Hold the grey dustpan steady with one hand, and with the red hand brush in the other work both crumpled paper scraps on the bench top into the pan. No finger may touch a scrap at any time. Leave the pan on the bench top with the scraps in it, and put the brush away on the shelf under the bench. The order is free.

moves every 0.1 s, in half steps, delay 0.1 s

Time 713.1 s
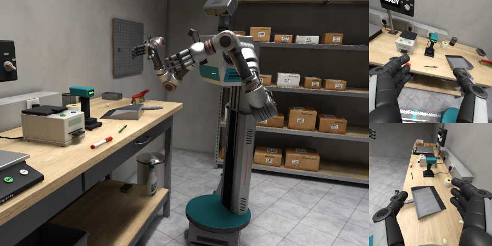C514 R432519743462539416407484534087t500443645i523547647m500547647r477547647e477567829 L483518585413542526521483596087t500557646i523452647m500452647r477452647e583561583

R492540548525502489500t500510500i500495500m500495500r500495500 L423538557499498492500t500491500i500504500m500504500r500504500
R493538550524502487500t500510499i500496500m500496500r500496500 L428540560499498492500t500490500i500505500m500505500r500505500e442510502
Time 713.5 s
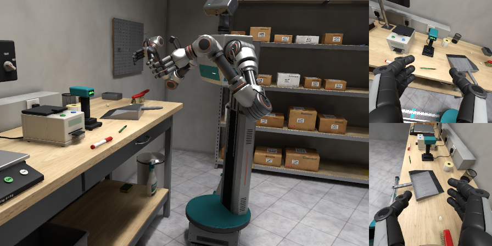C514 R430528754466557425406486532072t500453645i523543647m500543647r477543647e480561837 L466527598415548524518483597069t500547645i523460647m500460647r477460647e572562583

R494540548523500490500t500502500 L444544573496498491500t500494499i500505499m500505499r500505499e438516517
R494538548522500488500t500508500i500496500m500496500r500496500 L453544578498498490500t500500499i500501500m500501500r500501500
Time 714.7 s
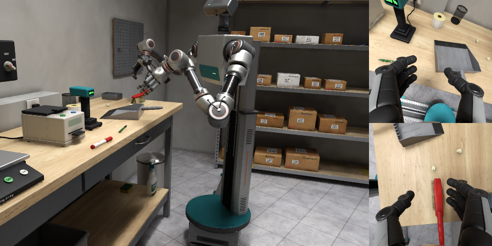C514 R426556788485593467404494527068t500456645i523542647m500542647r477542647e488537858 L449556654428568516507485599057t500538644i523463647m500463647r477463647e537578610

R494540548525500489500e500440520 L517540592498498488500
R492540548525500489500e497440519 L515540593498498488500
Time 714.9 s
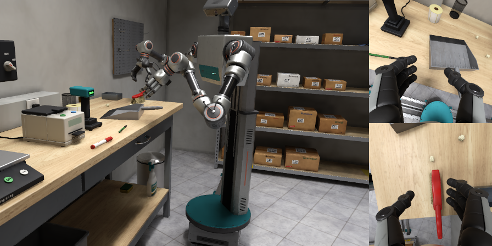C514 R425560793489597476404496527068t500456645i523542647m500542647r477542647e488531860 L451560664430571514505485599057t500538644i523463647m500463647r477463647e534581617

R492538548523500490500e494456509 L515540593500498488500
R493534542521500490500e491468504 L514538591500498488500
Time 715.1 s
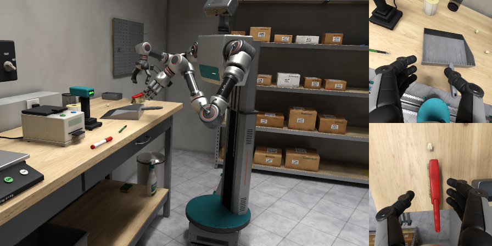C514 R424564797492598483404497526068t500456645i523542647m500542647r477542647e488528861 L452564672433573513504486599057t500538644i523463647m500463647r477463647e532582621

R496530535517500493500 L516538587498498490500
R495524527513500494500 L513532569499498492500
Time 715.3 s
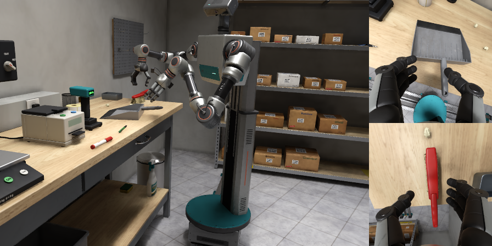C514 R423568803497600493404499526068t500456645i523542647m500542647r477542647e487524862 L454569685437576512502486599057t500538644i523463647m500463647r477463647e529584632

R498518521511500494500 L509522549499500494500
R498510513 L505512528
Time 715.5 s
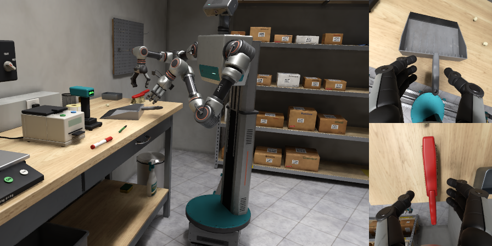C514 R423571806499600497403500526068t500456645i523542647m500542647r477542647e486523861 L455572692439578511501487599057t500538644i523463647m500463647r477463647e528585637

R499504504504500499500 L502506510
L500500502
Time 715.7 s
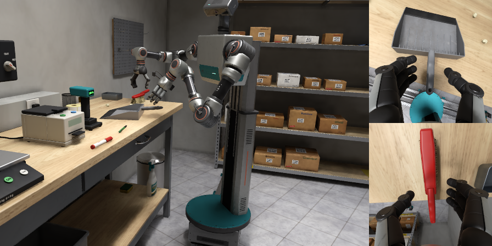C514 R423572808500600499403500526068t500456645i523542647m500542647r477542647e486523861 L456574694439579511501487599057t500538644i523463647m500463647r477463647e528585638

hold
L500500500
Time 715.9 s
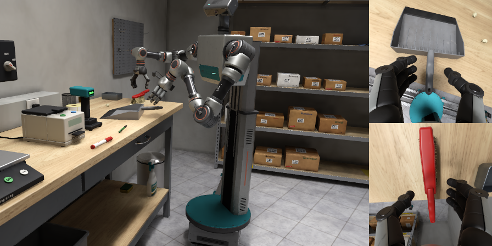C514 R423572808500600500403500526068t500456645i523542647m500542647r477542647e485523861 L456574694439579511501487599057t500538644i523463647m500463647r477463647e528585638

hold
R500502500t500501500i500498500m500498500r500498500 Lt500499501i500502500m500502500r500502500
R502514500t500505500i500495500m500495500r500495500 L500514502t500495501i500505500m500505500r500505500
R502530500 L501530504e517506491
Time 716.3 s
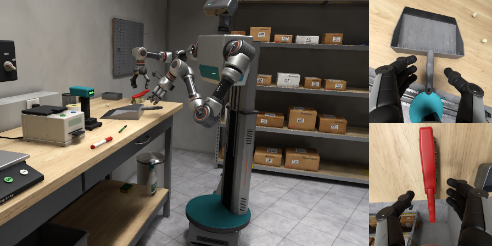C514 R423572808500600500403500526067t500456645i523541647m500541647r477541647e486523861 L456574694439579511501487599056t500538645i523464647m500464647r477464647e529586638

R502542500500502500500t500505500i500495500m500495500r500495500 L501542506t500495500i500505500m500505500r500505500e522508488
R500546500t500505500i500495500m500495500r500495500 L501548506t500495500i500505500m500505500r500505500e525510489
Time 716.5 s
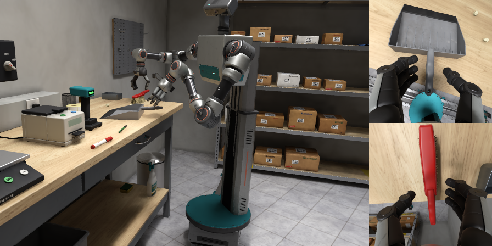C514 R423576808500600500404500526061t500460645i523538647m500538647r477538647e486525861 L456578695439579511501487599050t500535645i523467647m500467647r477467647e532587637

R502544500t500505500i500495500m500495500r500495500 L501542506t500494500i500505500m500505500r500505500e523508492
R502536500t500505500i500495500m500495500r500495500 L501536506t500494500i500505500m500505500r500505500
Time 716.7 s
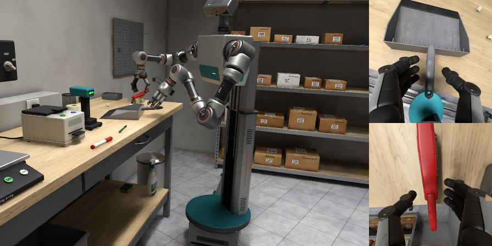C514 R423582808500600500404500527055t500462645i523535647m500535647r477535647e487527861 L456583696439579511501487599045t500532645i523470647m500470647r477470647e534588636

R500520500t500505500i500495500m500495500r500495500 L501522504t500494500i500505500m500505500r500505500
Rt500506500i500495500m500495500r500495500 Lt500494500i500505500m500505500r500505500
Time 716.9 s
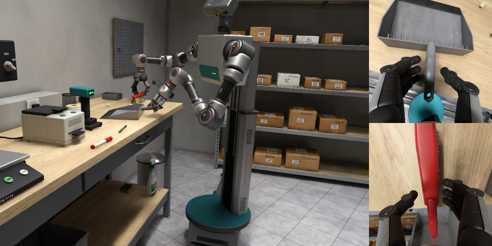C514 R423585808500600500404500527050t500465645i523532647m500532647r477532647e487528860 L456587696439579511501487599038t500529645i523473647m500473647r477473647e536588636

R500502500t500506500i500495500m500495500r500495500 Lt500494500i500505500m500505500r500505500
Rt500506500i500495500m500495500r500495500 Lt500494500i500505500m500505500r500505500
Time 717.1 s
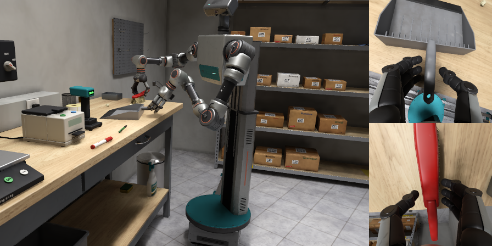C514 R423585808500600500404500527044t500468645i523529647m500529647r477529647e487528860 L456587696439579511501487599032t500525645i523476647m500476647r477476647e536588636

Rt500506500i500495500m500495500r500495500 Lt500494500i500505500m500505500r500505500
Rt500506500i500495500m500495500r500495500 Lt500494500i500505500m500505500r500505500
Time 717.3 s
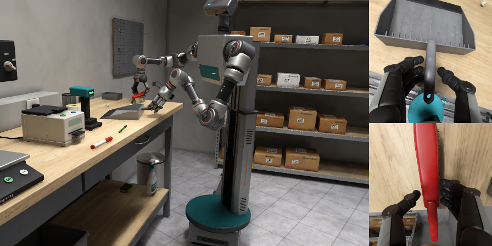C514 R423586808500600500404500527038t500471645i523526647m500526647r477526647e487528860 L456587696439579511501487599026t500522645i523479647m500479647r477479647e536588636

Rt500506500i500495500m500495500r500495500 Lt500494500i500505500m500505500r500505500
Rt500504499i500498500m500498500r500498500 Lt500497500i500505500m500502500r500505500
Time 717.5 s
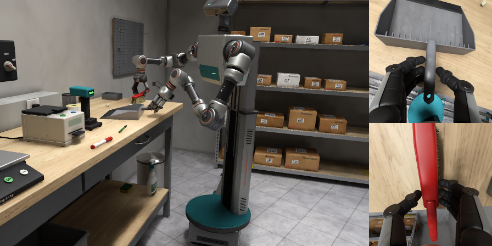C514 R423586808500600500404500527034t500473646i523524647m500524647r477524647e487528860 L456587696439579511501487599021t500519645i523482647m500481647r477482647e536588636

Rt500517494i500492498m500492498r500492498 Lt500500499i500505500m500500499r500501500
R500500500t500529487i500485495m500485495r500485495 Lt500498499i500501499m500502499r500501499
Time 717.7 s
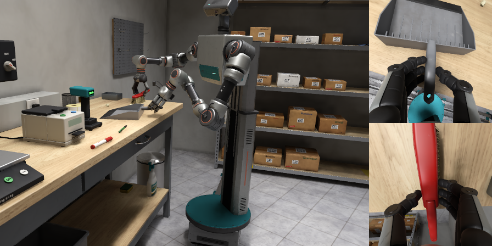C514 R423586808500600500404500527033t500474646i523524647m500524647r477524647e487528861 L456587696439579511501487599020t500519646i523484647m500481647r477483647e536588636

R500498500t500534483i500481493m500481493r500481493 Lt500487495i500505498m500507498r500506498
R491480496 L506500497500506498500t500474488i500511495m500513496r500513495
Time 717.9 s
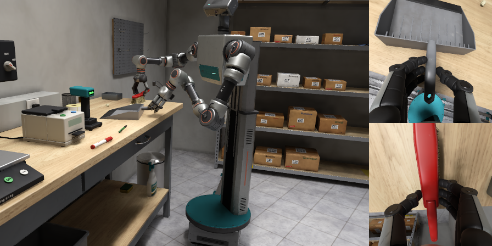C514 R423586808500600500404500527030t500476645i523524647m500524647r477524647e487528860 L456587696439579511501487599020t500519645i523484647m500482647r477483647e536588636

R478458490t500533484i500480493m500480493r500480493 L511500496500514500500t500465480i500517493m500519493r500519492
R462442480500498500500 L515500493500520500500t500467481
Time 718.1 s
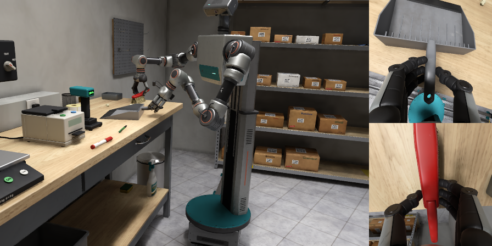C514 R422583807500600500404500527030t500476644i523524647m500523647r477523647e485529859 L457587696440579513504487599017t500517645i523485646m500482646r477485646e537588633

R446434473e443518464 L519500494502524500500i500517493m500520492r500516493
R429450466498498500500e429508454 L518500497502528500500r500516493
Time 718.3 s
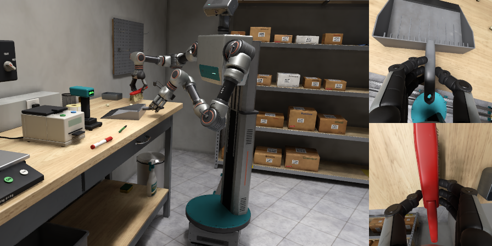C514 R417576805500600500403500526030t500476644i523524647m500523647r477523647e479531855 L459587696441579518512487598016t500516645i523485646m500482646r477485646e538588630

R416474460498498500500e423502447 L516500501500530498500
R411488455500496502500e422500439 L515500505500530498500
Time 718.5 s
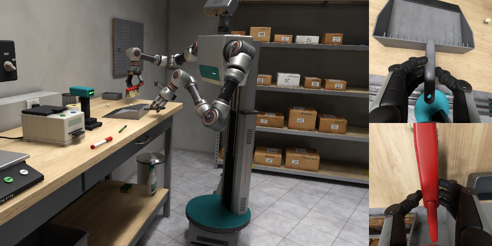C514 R409572801501600499403501526030t500476644i523524647m500523647r477523647e470531849 L461587696443578524522487597016t500516645i523486645m500482646r477485646e539587626

R409494456500496502500e427500436 L514500508502530498500
R409496456e431494433 L512498510502530498500
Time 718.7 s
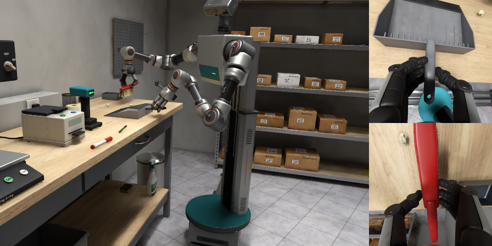C514 R399571796501600500403501524030t500476644i523524647m500523647r477523647e462532841 L462587697446579530533487594016t500516645i523486645m500482646r477486646e539585622

R409498456498496502500 L511500514500530498500
R407502458 L508500519500530498500
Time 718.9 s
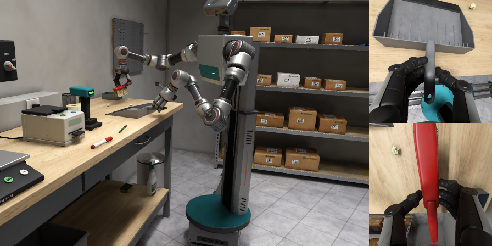C514 R389571791501600500403501523030t500476644i523524647m500523647r477523647e454531833 L464587698449579536543487589016t500516645i523486645m500482646r477486646e539584620

R409506458499498504500 L506500521502530498500
R413514459501498504500 L504500524502528498500
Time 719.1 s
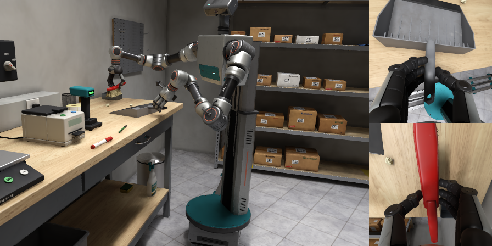C514 R379571786501600499402502522030t500476644i523524647m500523647r477523647e448530824 L464587701454579541553487584016t500516645i523486645m500482646r477486646e537582618

R418524460501496504500 L502500524500526498500
R433526467 L502500520500520498500e474486492
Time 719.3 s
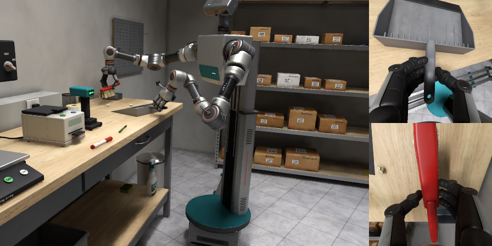C514 R372573782501600499402501521030t500476644i523524647m500523647r477523647e445529819 L465587703457579545559487580016t500516645i523486645m500482646r477486646e536582618

R455520478 L501498516500516498500
R476512490 L502500510500510498500
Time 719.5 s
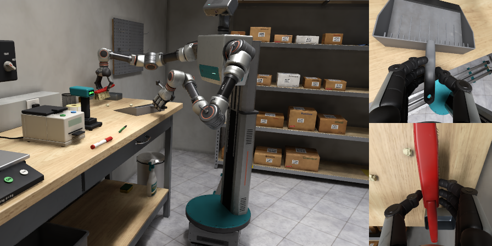C514 R363576778501600500402501520030t500476644i523524647m500523647r477523647e439527807 L465587705461579548566487574016t500516645i523486645m500482646r477486646e533580617

R489504496498500502500 L503500506
R498502500
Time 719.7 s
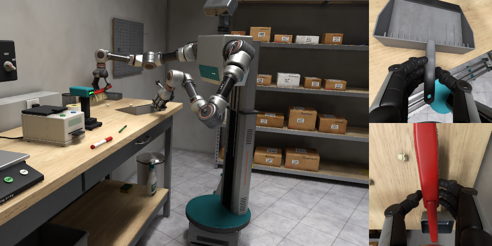C514 R361577777500600499402500520030t500476644i523524647m500523647r477523647e439526805 L465587706463579549568487572016t500516645i523486645m500482646r477485646e533580617

hold
hold
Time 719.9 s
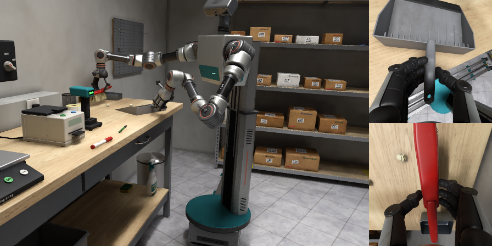C514 R361577777500600499402500520030t500476644i523524647m500523647r477523647e439526806 L465587707463579549568487572016t500516645i523486645m500482646r477485646e533580617

hold
R514518497
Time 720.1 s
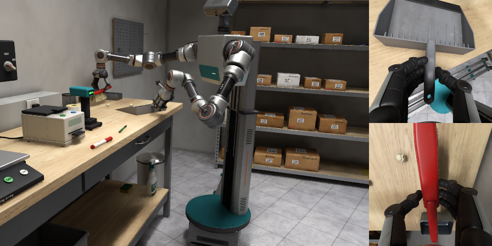C514 R361578777500600499402500520030t500476644i523524647m500523647r477523647e439527806 L465587706463579549568487572016t500516645i523486645m500482646r477485646e533580617

R530538497
R544536494500498500500 Li500515495
